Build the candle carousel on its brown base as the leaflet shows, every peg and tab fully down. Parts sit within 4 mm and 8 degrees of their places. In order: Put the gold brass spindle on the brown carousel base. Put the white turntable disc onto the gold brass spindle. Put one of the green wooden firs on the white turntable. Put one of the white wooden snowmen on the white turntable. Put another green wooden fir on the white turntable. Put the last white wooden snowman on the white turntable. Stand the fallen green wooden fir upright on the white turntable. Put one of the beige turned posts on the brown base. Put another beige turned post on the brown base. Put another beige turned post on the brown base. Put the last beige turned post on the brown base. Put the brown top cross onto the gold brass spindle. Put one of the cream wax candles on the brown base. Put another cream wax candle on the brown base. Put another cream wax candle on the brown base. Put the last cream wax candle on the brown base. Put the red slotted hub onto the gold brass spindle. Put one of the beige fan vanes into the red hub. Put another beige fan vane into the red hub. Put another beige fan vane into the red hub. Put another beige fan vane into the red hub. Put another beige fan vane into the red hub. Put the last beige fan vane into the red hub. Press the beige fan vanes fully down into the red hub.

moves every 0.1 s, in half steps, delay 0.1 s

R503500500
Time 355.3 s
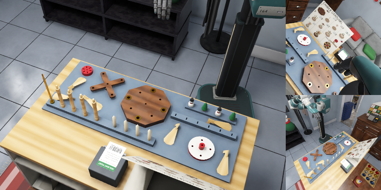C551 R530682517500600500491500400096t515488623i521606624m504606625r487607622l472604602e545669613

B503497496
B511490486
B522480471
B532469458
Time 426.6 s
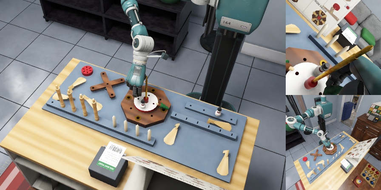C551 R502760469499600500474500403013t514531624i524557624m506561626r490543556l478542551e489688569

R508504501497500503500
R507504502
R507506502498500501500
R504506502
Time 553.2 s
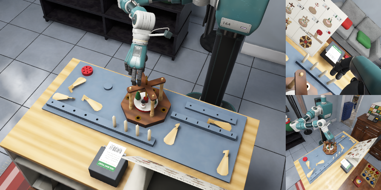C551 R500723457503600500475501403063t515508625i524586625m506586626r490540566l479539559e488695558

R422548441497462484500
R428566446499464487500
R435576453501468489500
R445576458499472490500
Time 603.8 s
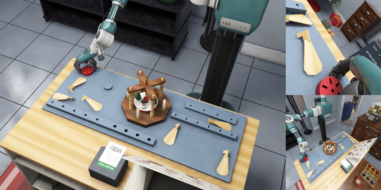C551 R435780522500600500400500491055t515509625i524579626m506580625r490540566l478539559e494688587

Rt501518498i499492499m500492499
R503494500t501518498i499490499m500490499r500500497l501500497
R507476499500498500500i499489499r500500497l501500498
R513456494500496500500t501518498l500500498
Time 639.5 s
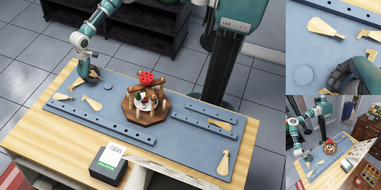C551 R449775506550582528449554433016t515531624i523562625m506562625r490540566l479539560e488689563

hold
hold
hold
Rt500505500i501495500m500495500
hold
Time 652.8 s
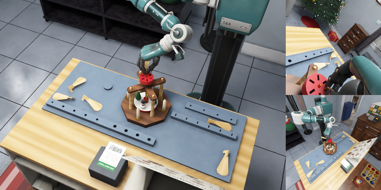C551 R509728471487599500401487491000t515539623i524553625m505553625r490543556l478542551e491667537

R503500500503500500500t501507498i499497499m500496498
Rt501500500i500501500m501500500
Rt500499500m500501500
Rt500498500i500502500m500502500
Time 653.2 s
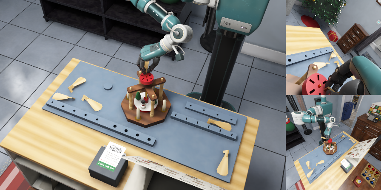C551 R509728471487599501401487490001t515538624i524554625m506554625r490543556l478542551e491667536

Rt500498500i500502500m500502500
Rt500496500i500505500m500505500
Rt500495500i500505500m500505500r500499502l500500503
Rt500495500i500504500m500505500r500498506l500499504
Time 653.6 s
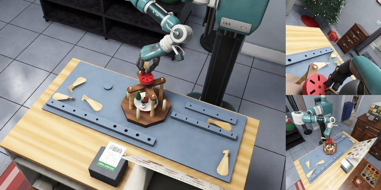C551 R509728471487599501401487490008t515535624i524558625m506558625r490543556l478542551e491667536

Rt500496500r500498504l501497506
Rt500497501i500501500r500497504l500498503
R501482502t500497501r500498504l500500502e499486511
R498460504l500500502e503468519
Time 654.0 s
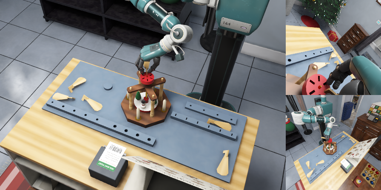C551 R509728471487599501401487490015t515531624i524561625m506561625r490540562l478540556e491667536

R478452511499504496500t500501500e497474542
R452456521496508490500t500502500r500501501
R424464532495514486500t500503500r500501501l501500501
R410470539494516484500r500501501
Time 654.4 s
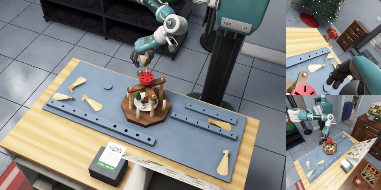C551 R502719473492600500400492494015t515531624i524561625m506561625r490539565l478540558e491663544

R404490539491518484500t500501500r500501501
R404516539490520482500r500500501l500499501
R408540538490520485500
R414556535490518485500
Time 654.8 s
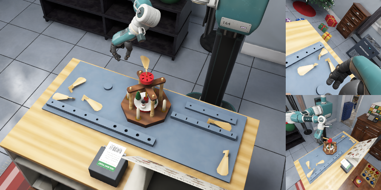C551 R482719481505600494400505508014t515532625i524561625m506561625r490540566l479539559e489671561

R418564534488518486500
R420568533488518486500
R423568533489518488500
R423568533489518488500
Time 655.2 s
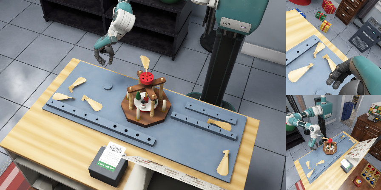C551 R464732487514598485404517520014t515532625i524561625m506561625r490540566l478539560e490679571

R423568533488518486500
R421568534488518486500
R423568533488516486500
R424568532489516488500
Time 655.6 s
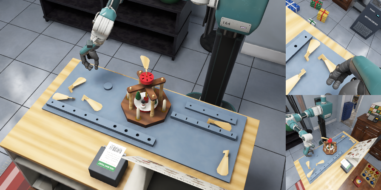C551 R447747494522594475409529531014t515532625i524561625m506561625r490540566l478539560e490683575

R423568530489518488500e496500474
R424568529488518486500e494498460
R432560528489516488500
R442550525491514489500
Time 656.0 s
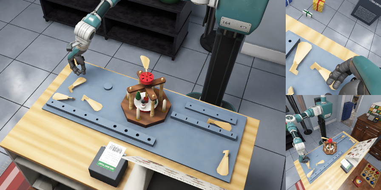C551 R431761500527589465418541539014t515532625i524561625m506561625r490540566l478539560e489683571

R465530515493510495500
R488510505
hold
hold
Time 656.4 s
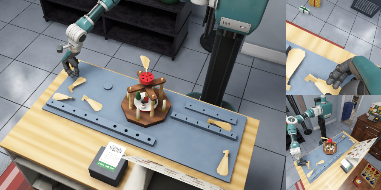C551 R423767502528587460421545542014t515532625i524561625m506561625r490540566l478539560e488685565

R488508489t500499500i500501500m500501500
R472516477
R465522467
R468522467
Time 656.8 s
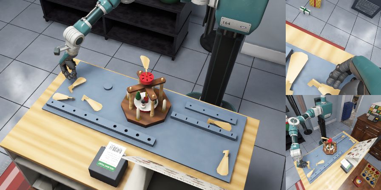C551 R419770499528587460421545542015t515532625i524562625m506562625r490540566l478539560e488686559

R483524475
R498524483
R508522488
R511520491
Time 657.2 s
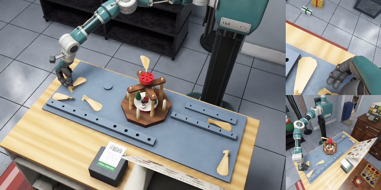C551 R415775494528587460421545543016t515531625i524562625m506562625r490540566l478539560e488692546

R509512495
hold
hold
hold
hold
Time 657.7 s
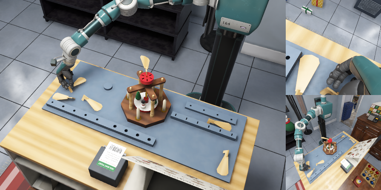C551 R416778493528587460421545543016t515531625i524562625m506562625r490540566l478539560e488693544

R507496502
R507494502
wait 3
Rt500506500i500495500m500496500
hold
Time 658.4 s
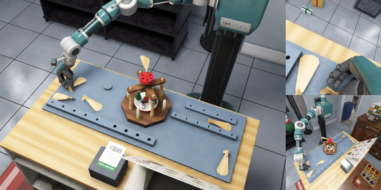C551 R416777493528587460421544543016t515531625i524562625m506562625r490540566l478539560e488693545

Rt500506500i500495500m500496500
Rt500505500i500495500m500495500
Rt500505500i500495500
Rt500505500i500494500m500495500
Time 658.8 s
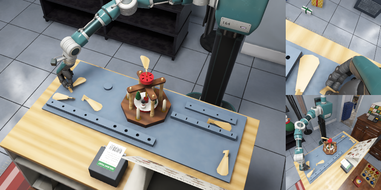C551 R416777493528587460421545543004t515538625i524556626m506557625r490540566l478539560e488693545

Rt500500499i499499499m500495500
Rt500506498i499497498m500499499
Rt501512496i498495498m500498498r500501498l501500499
Rt502518494i498493498m500496497r500500497l501500497
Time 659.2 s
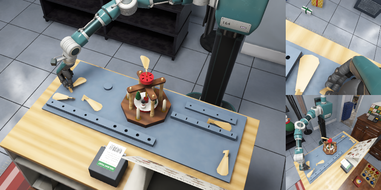C551 R416777493528587460421545543001t515538625i524554626m506554626r490540566l478539560e488693545

R507486502t502517494i498491497m500494497
R510466502500498500500r500500497l501500497
R526448496501488502500r500500497l501500497e495466528
R551442485505472503500e496456541
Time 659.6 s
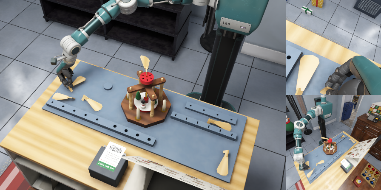C551 R417775493528587460421545542000t515540625i524554626m507555625r490540563l479539557e488691547

R574440478508458503500m499493497r500500497l500500498e500462548
R585438473508450503500l500500498e501470547
R590438469508448503500
R591438468508448503500m499493496r500501498l500501498
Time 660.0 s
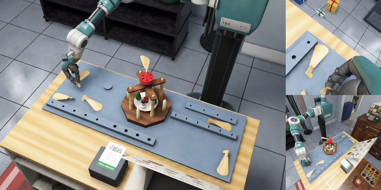C551 R430763489535590473411541521000t515540625i524554626m507555625r490540559l479539554e488682558

R591436468507448502500
R593436469507446502500
R593438469508446503500r499501499l500501499
R594440468508448503500
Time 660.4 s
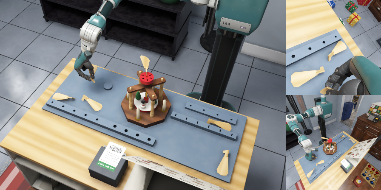C551 R449750483539592492408538488000t515540625i524554626m507555625r491541558l479540552e488679564

R596440467507448505500e502478496
R599440467505448506500r500501499l500501499
R597440468505448506500
R598442470504448507500
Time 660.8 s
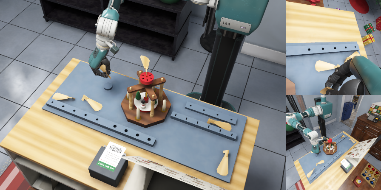C551 R469737476534594510417535456000t515540625i524554626m507555625r490542557l478541551e489676564

R599442467504448507500
R600444468504448507500
R597444468502448506500e504468468
R594446471502450506500
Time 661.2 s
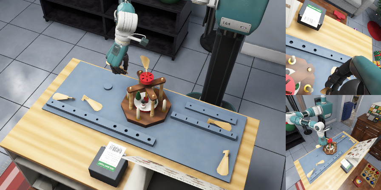C551 R489725470521595524438532428000t515540625i524554626m507555625r490542556l478542551e489672559

R577468478502462506500
R548506488501478504500
R522524494500490500500
R507516499
